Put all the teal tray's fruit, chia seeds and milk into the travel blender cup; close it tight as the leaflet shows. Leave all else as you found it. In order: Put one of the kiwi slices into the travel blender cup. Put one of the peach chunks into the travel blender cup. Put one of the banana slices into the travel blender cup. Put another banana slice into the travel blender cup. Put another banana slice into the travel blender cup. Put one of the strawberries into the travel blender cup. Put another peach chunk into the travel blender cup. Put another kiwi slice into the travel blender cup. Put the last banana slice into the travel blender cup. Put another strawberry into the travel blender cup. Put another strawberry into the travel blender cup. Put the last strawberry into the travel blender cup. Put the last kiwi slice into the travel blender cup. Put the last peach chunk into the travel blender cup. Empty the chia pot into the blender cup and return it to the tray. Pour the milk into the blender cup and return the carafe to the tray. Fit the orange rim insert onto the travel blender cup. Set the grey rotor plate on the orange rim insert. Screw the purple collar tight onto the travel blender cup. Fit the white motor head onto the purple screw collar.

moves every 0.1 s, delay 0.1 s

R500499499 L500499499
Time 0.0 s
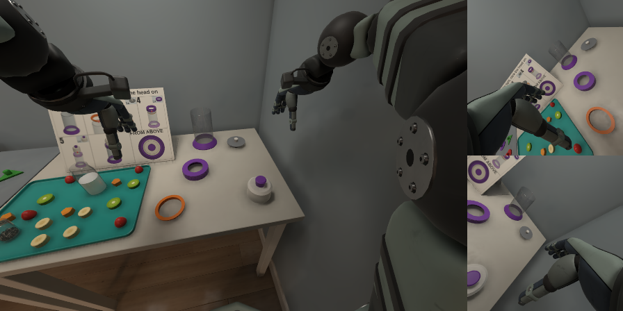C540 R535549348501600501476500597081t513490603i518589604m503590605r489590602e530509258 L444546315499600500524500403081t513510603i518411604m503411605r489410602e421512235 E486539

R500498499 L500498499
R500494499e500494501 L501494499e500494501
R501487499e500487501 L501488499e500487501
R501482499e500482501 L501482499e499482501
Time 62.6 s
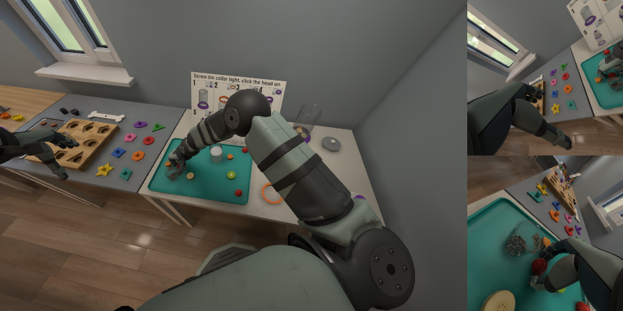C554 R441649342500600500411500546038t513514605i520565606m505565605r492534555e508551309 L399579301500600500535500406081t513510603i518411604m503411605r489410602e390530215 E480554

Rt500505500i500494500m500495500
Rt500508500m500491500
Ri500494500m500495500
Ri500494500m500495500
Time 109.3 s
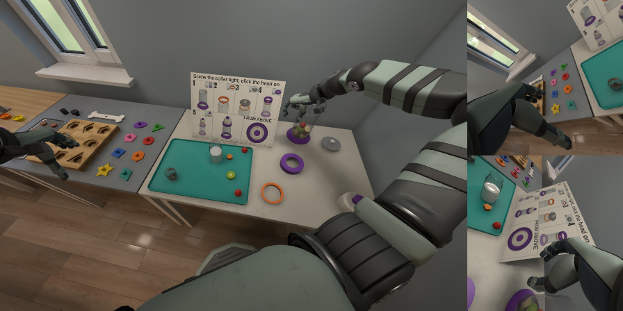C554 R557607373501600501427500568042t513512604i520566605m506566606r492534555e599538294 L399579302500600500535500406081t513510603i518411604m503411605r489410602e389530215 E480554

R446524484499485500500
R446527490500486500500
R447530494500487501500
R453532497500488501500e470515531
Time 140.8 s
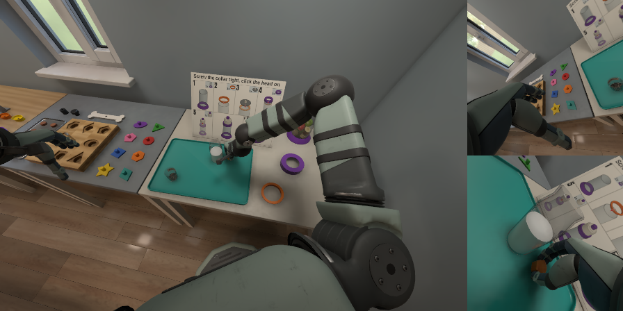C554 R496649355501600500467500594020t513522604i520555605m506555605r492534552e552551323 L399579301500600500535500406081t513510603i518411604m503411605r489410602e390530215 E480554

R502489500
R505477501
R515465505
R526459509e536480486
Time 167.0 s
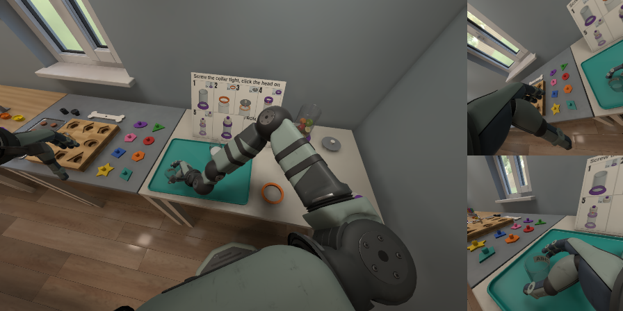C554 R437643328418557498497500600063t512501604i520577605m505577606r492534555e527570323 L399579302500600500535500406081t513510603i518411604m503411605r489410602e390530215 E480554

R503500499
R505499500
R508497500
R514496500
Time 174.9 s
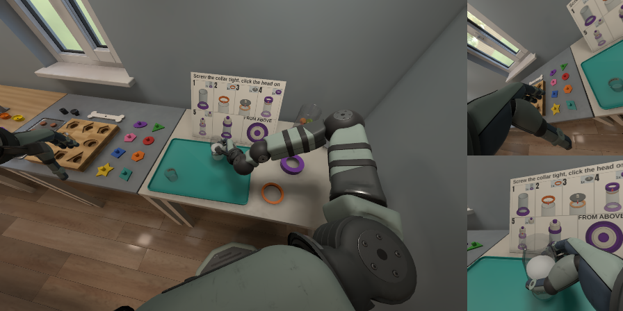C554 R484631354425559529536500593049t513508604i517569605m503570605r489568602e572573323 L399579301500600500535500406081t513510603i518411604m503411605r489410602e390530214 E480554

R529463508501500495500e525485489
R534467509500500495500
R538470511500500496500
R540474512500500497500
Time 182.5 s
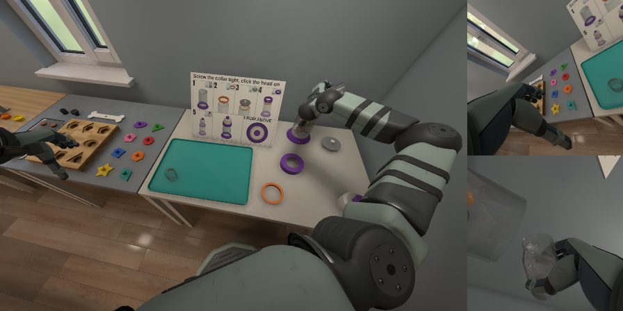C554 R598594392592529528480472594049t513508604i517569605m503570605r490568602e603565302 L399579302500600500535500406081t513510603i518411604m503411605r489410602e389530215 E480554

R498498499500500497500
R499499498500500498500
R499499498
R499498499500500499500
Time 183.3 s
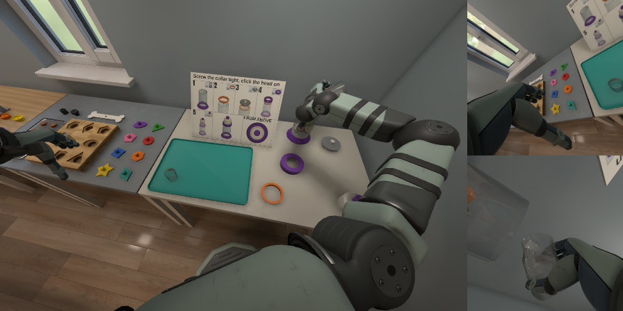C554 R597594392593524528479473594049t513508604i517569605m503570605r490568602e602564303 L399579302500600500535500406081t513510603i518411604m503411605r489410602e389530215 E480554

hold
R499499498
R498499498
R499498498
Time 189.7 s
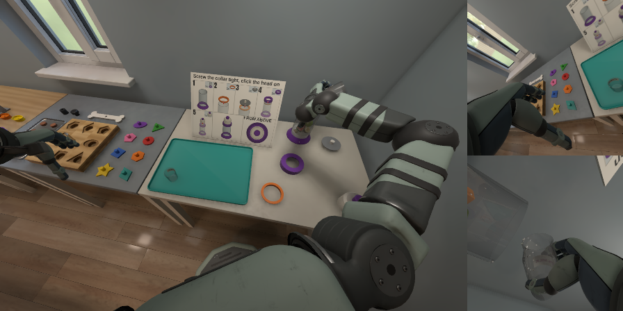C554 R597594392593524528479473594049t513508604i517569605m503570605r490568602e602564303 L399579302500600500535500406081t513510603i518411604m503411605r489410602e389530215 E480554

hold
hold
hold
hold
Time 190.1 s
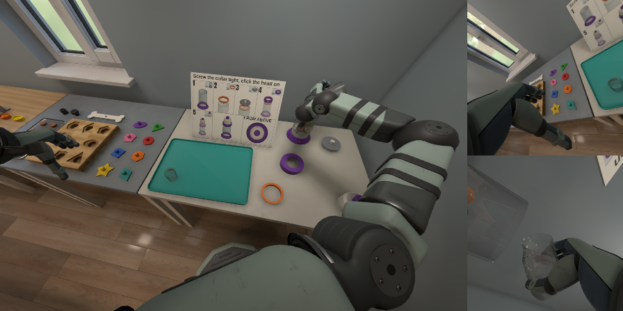C554 R597594392593524528479473594049t513508604i517569605m503570605r490568602e602564303 L399579302500600500535500406081t513510603i518411604m503411605r489410602e389530215 E480554

hold
hold
hold
hold
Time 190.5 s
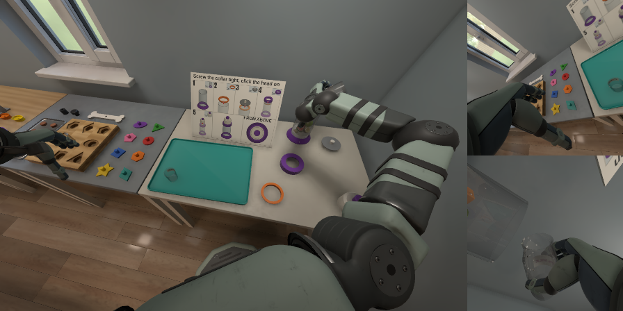C554 R597594392593524528479473594049t513508604i517569605m503570605r490568602e602564303 L399579302500600500535500406081t513510603i518411604m503411605r489410602e389530215 E480554

hold
hold
hold
hold
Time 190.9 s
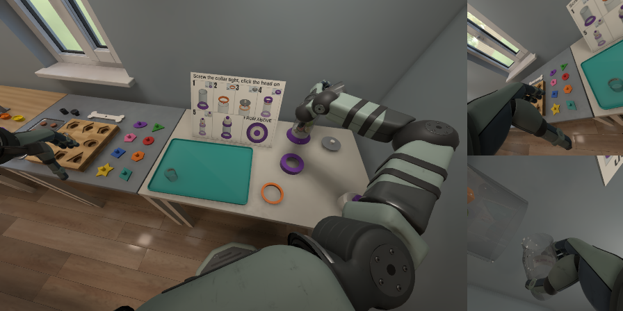C554 R597594392593524528479473594049t513508604i517569605m503570605r490568602e602564303 L399579302500600500535500406081t513510603i518411604m503411605r489410602e389530215 E480554

hold
hold
hold
hold
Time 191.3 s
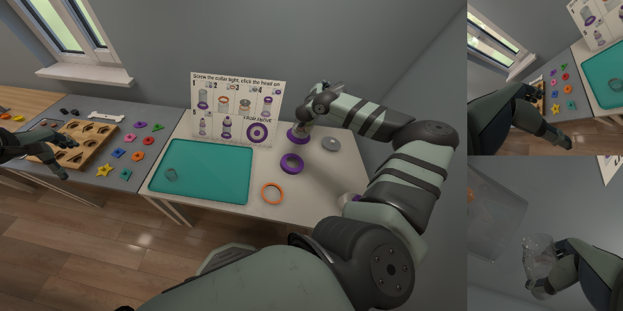C554 R597594392593524528479473594049t513508604i517569605m503570605r490568602e602564303 L399579302500600500535500406081t513510603i518411604m503411605r489410602e389530215 E480554

hold
hold
R504499499501500506500
R508500499501500514500
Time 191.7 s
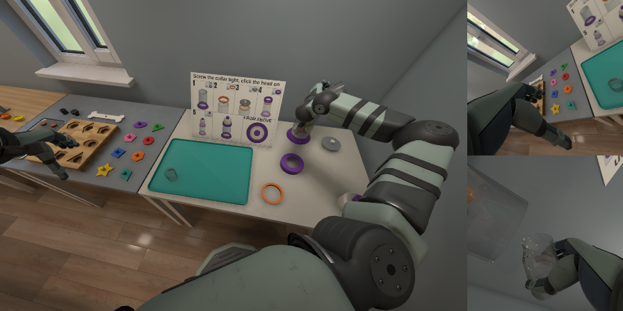C554 R597594392593525528479473594049t513508604i517569605m503570605r490568602e602564303 L399579302500600500535500406081t513510603i518411604m503411605r489410602e389530215 E480554

R512501499500500522500
R515502498500500528500
R516502498500500533500
R515503499500500535500
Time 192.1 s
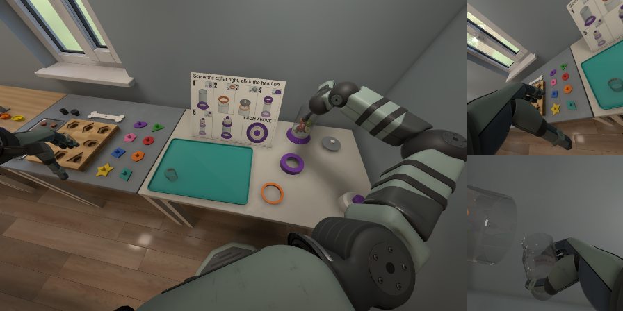C554 R602596392577557528491467594049t513508604i517569605m503570605r490568602e606567299 L399579302500600500535500406081t513510603i518411604m503411605r489410602e389530215 E480554

R513502499501500534500
R508499497501500531500
R494486489501500527500
R478475479500500522500
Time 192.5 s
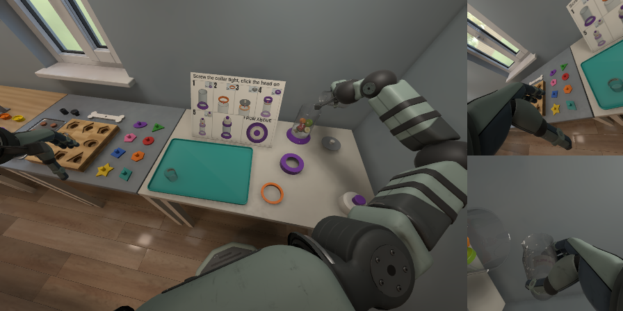C554 R606598391540587528509466594049t513508604i517569605m503570605r490568602e611568292 L399579302500600500535500406081t513510603i518411604m503411605r489410602e389530215 E480554

R466477472500499516500
R461486469500500513500
R460493469500500514500
R458497471500500517500
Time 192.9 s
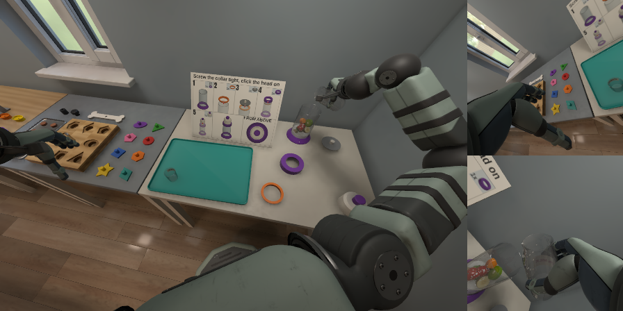C554 R590590379516594528517469594049t513508604i517569605m503570605r490568602e613566290 L399579302500600500535500406081t513510603i518411604m503411605r489410602e389530215 E480554

R456503475500500517500t499525496r501496499
R453507479500500516500
R452509482500500515500
R453511484500500514500
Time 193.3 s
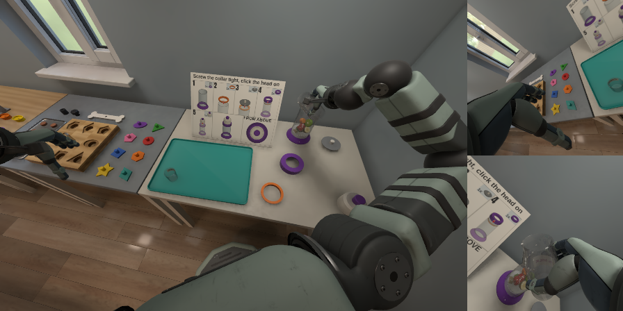C554 R570592370492595529524474593049t513508604i517568605m503570605r490568602e612566290 L399579302500600500535500406081t513510603i518411604m503411605r489410602e389530215 E480554

R452514485500500514500e492499513
R452515487500500513500e489497516
R452516489500500512500e486492518
R452515491500500512500e483487519
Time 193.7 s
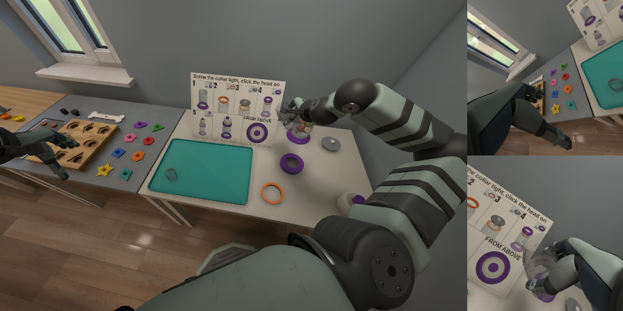C554 R548599364474592529529479593049t512508604i517568605m503570605r490568602e609565295 L399579302500600500535500406081t513510603i518411604m503411605r489410602e389530215 E480554

R452517491500500512500
R454517491500500513500t501525496r500497500
R454518491500500513500
R454518492500500513500
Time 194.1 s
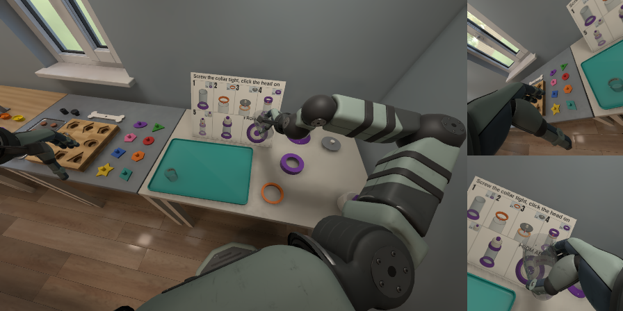C554 R527606360457585529533485593049t512508604i517569605m503570605r490568602e601560304 L399579302500600500535500406081t513510603i518411604m503411605r489410602e389530215 E480554

R453519492500500512500
R453520492501500511500
R455522492500500511500
R456524493500500512500e468519520
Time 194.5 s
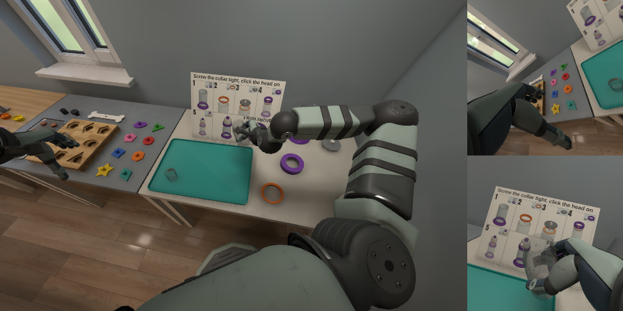C554 R505615357443576530535490593049t512508604i517569605m503570605r490568602e587560315 L399579302500600500535500406081t513510603i518411604m503411605r489410602e389530215 E480554

R458527493500500514500t502525496
R461530493500500515500
R469532494501500513500
R477532495501500510500e479506507
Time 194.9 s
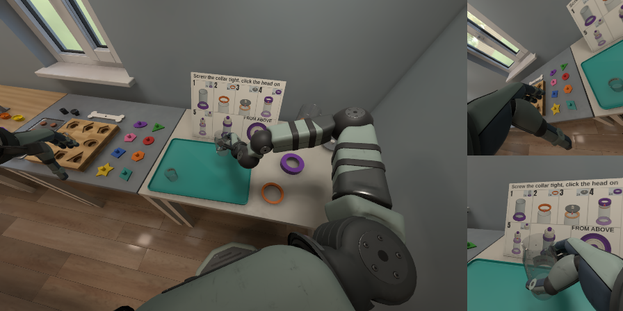C554 R486628355428563529536498593049t513508604i517569605m503570605r490568602e575570322 L399579302500600500535500406081t513510603i518411604m503411605r489410602e390530215 E480554

R488525498501500506500e477495507
R496517500e483496505
R500509499e493500501
Re498501501
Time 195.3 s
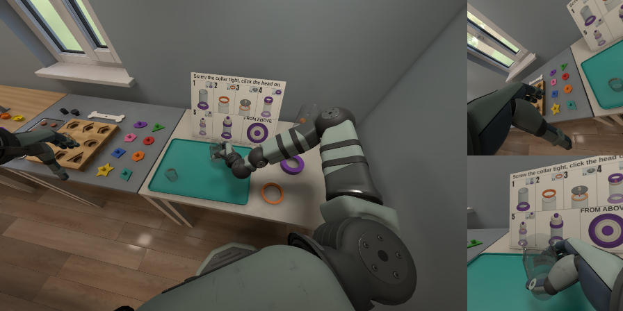C554 R481639354424557530536499593049t513508604i517569605m503570605r490568602e567572324 L399579301500600500535500406081t513510603i518411604m503411605r489410602e390530215 E480554

hold
hold
hold
hold
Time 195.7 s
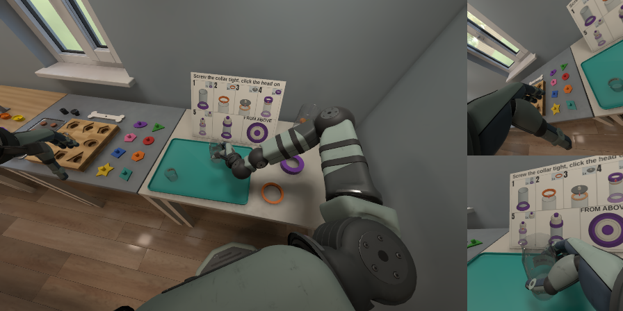C554 R481639354424557530536499593049t513508604i518569605m504570605r490568602e566572325 L399579302500600500535500406081t513510603i518411604m503411605r489410602e389530215 E480554

hold
hold
hold
hold
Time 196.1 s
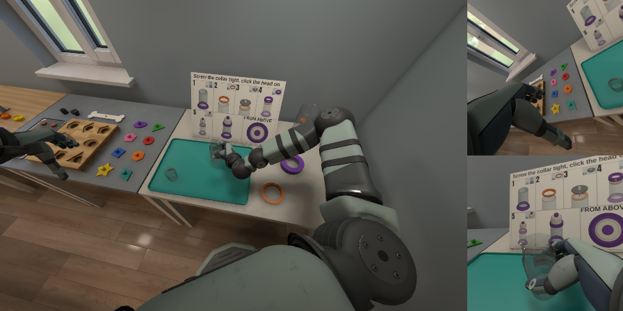C554 R481639354424557530536499593049t513508604i518569605m504570605r490568602e566572325 L399579302500600500535500406081t513510603i518411604m503411605r489410602e390530215 E480554

hold
hold
hold
hold
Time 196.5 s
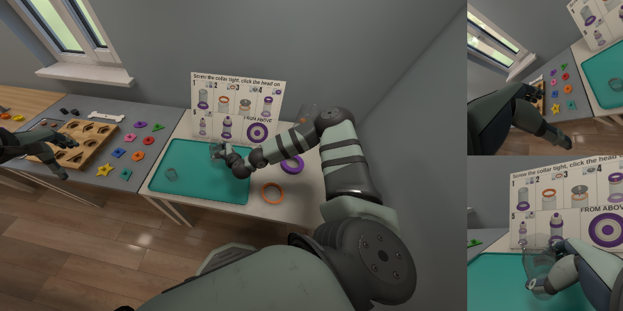C554 R481639354424557530536499593049t513508604i518569605m504570605r490568602e566572325 L399579302500600500535500406081t513510603i518411604m503411605r489410602e390530215 E480554

hold
hold
hold
hold
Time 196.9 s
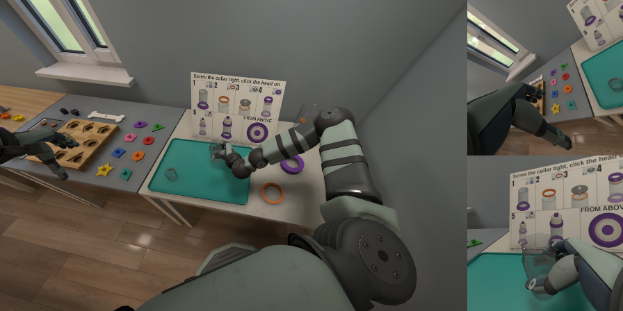C554 R481639354424557530536499593049t513508604i518569605m504570605r490568602e566572325 L399579302500600500535500406081t513510603i518411604m503411605r489410602e390530215 E480554

hold
hold
hold
hold
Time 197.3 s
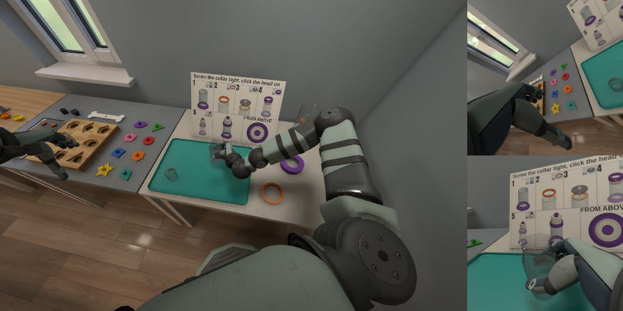C554 R481639354424557530536499593049t513508604i518569605m504570605r490568602e566572325 L399579302500600500535500406081t513510603i518411604m503411605r489410602e390530215 E480554

hold
hold
hold
hold
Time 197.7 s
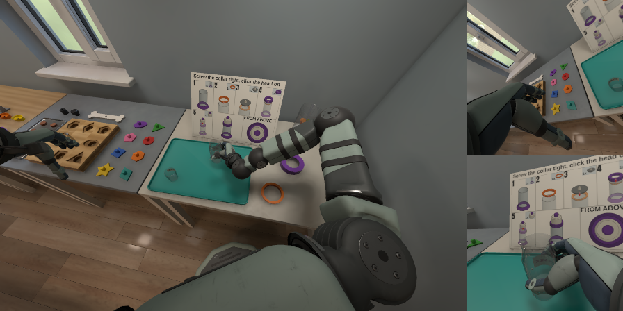C554 R481639354424557530536499593049t513508604i518569605m504570605r490568602e566572325 L399579302500600500535500406081t513510603i518411604m503411605r489410602e390530215 E480554

hold
hold
hold
hold
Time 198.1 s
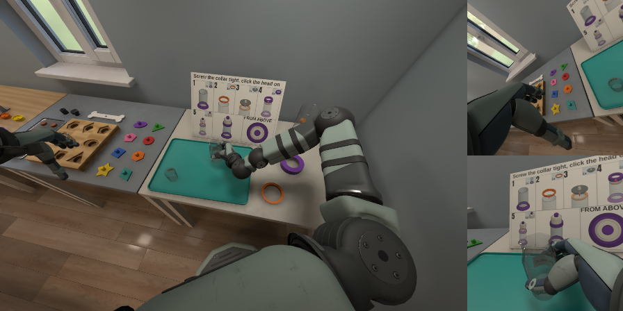C554 R481639354424557530536499593049t513508604i518569605m504570605r490568602e566572325 L399579302500600500535500406081t513510603i518411604m503411605r489410602e390530215 E480554

hold
hold
hold
hold
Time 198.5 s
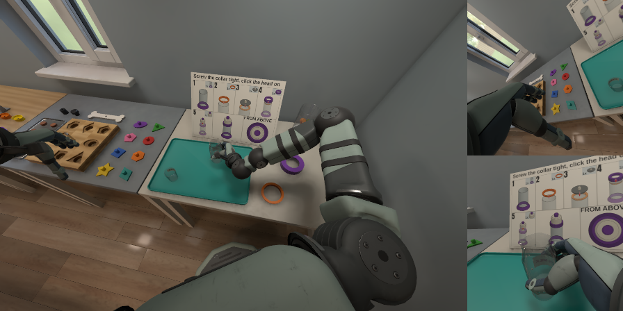C554 R481639354424557530536499593049t513508604i518569605m504570605r490568602e566572325 L399579302500600500535500406081t513510603i518411604m503411605r489410602e390530215 E480554

hold
hold
hold
hold
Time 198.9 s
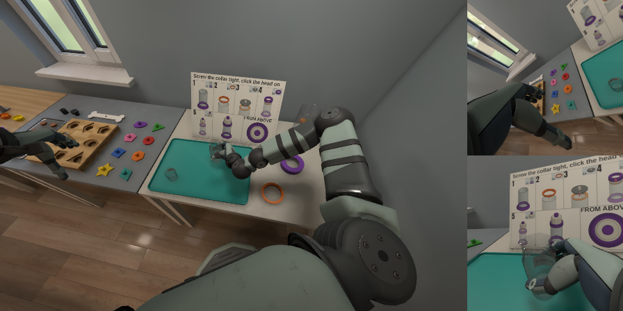C554 R481639354424557530536499593049t513508604i518569605m504570605r490568602e566572325 L399579302500600500535500406081t513510603i518411604m503411605r489410602e390530215 E480554

hold
hold
hold
hold
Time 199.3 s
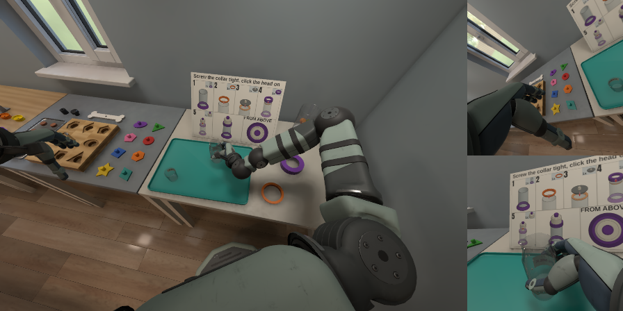C554 R481639354424557530536499593049t513508604i518569605m504570605r490568602e566572325 L399579302500600500535500406081t513510603i518411604m503411605r489410602e390530215 E480554

Rt500515498i500492499m500495499r500498500
Rt500503500i500499500m500499500r500499500
Rt500499500i500501500m500501500r500501500
hold
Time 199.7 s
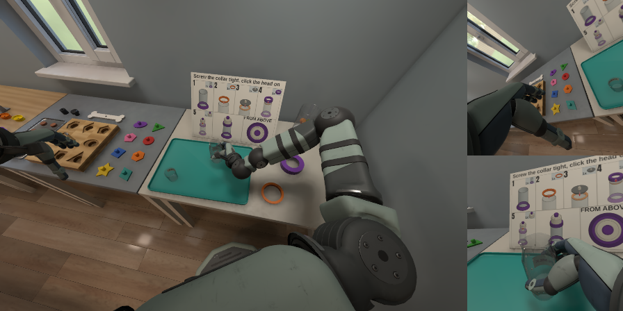C554 R481639354424557530536499593051t513506604i518569605m504571605r490568602e566572325 L399579302500600500535500406081t513510603i518411604m503411605r489410602e390530215 E480554

Rt500499500i500501500m500501500r500502500
Ri500501500m500501500
Rt500497500i500504500m500505500r500504500
Rt499493500i500508500m500507500r500508500
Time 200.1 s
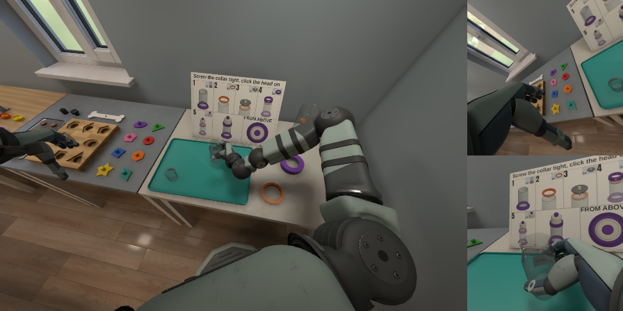C554 R481639354424557530536499593054t514505604i518571605m504572605r490570602e566572325 L399579302500600500535500406081t513510603i518411604m503411605r489410602e390530215 E480554

Rt499491500i500510500m500510500r500511500
Ri500508500r500509500
Rt500497500m500504500
hold
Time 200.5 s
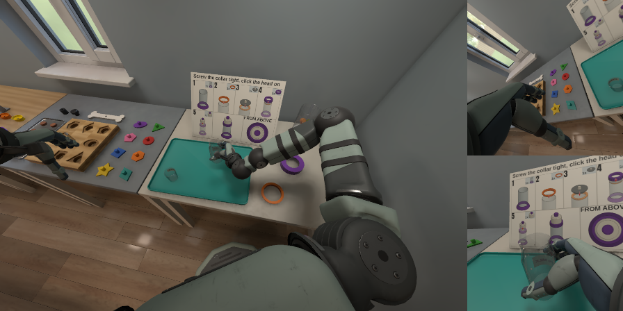C554 R481639354424557530536499593073t513496604i518581605m504582605r490581602e566572324 L399579302500600500535500406081t513510603i518411604m503411605r489410602e389530215 E480554

hold
hold
hold
R502500499
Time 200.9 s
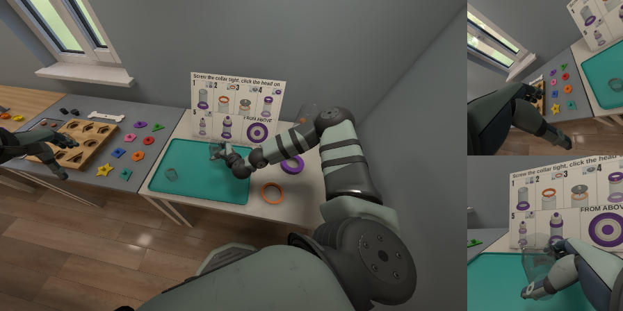C554 R481639354424557530536499593074t513496604i518582605m504582605r490582602e566572325 L399579302500600500535500406081t513510603i518411604m503411605r489410602e389530215 E480554

hold
R502499499
R503499498
R507498496
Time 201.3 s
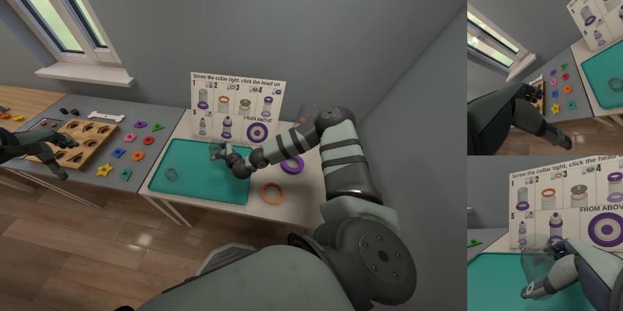C554 R482639354424557530536499593074t513496604i518582605m504582605r490582602e567571324 L399579302500600500535500406081t513510603i518411604m503411605r489410602e390530215 E480554

R512497495
R519494493
R526491490
R530490487
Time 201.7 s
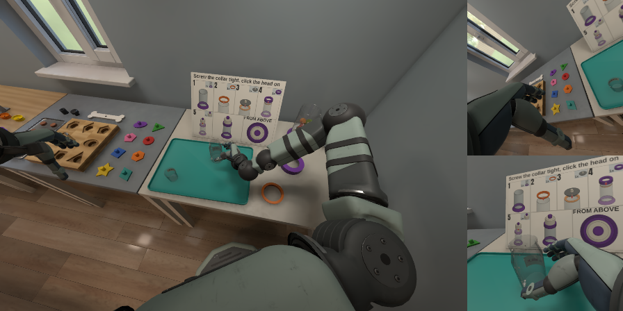C554 R488637351424557530536499593074t513496604i518582605m504582605r490582602e570568323 L399579302500600500535500406081t513510603i518411604m503411605r489410602e390530215 E480554

R528490488501498499500
R516490494504491498500
R505489498507484497500
R502488498510480495500
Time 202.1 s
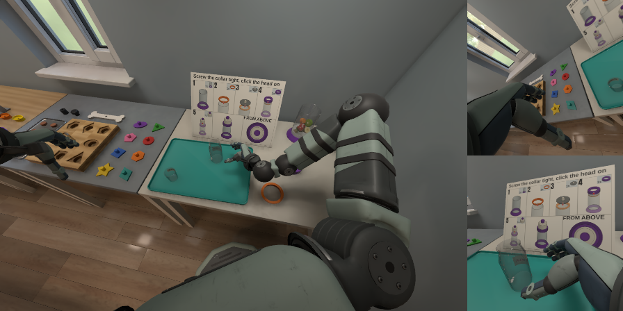C554 R497633348423558525527495596074t513496604i518582605m504582605r490582602e575560321 L399579302500600500535500406081t513510603i518411604m503411605r489410602e389530215 E480554

R502488496511479495500
R503488494510478495500
R504489492510478494500
R504491489510478494500
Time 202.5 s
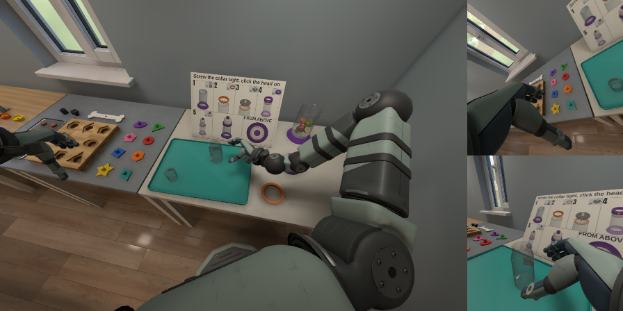C554 R498628345422562508494479598074t513496604i518582605m504582605r490582602e581555317 L399579302500600500535500406081t513510603i518411604m503411605r489410602e389530215 E480554

R504492487510478495500
R504492486510478495500
R505492484510478495500
R506493481510478494500
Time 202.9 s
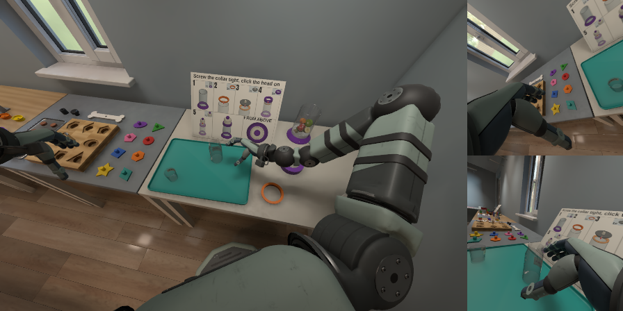C554 R500624339428569493460466585074t513496604i518582605m504582605r490582602e585550313 L399579302500600500535500406081t513510603i518411604m503411605r489410602e389530215 E480554

R506494479510478494500
R507494477510478495500
R507494476510478495500
R507495475510477494500
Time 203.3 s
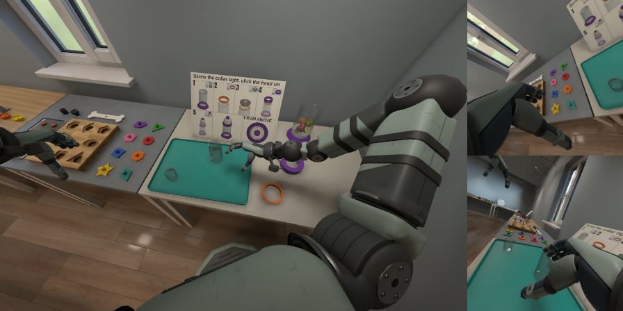C554 R503622330438576482432460561074t513496604i518582605m504582605r490582602e586544309 L399579302500600500535500406081t513510603i518411604m503411605r489410602e389530215 E480554

R506496475510478494500
R505496476510478495500
R504496478510478495500
R502496480510478494500
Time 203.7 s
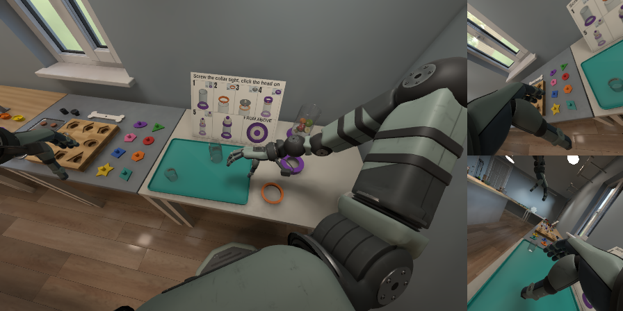C554 R506621319453585475413459528074t513496604i518582605m504582605r490582602e583536307 L399579302500600500535500406081t513510603i518411604m503411605r489410602e389530215 E480554

R500496481510478494500
R499496482510478494500
R498496483510478494500
R496495485510478495500
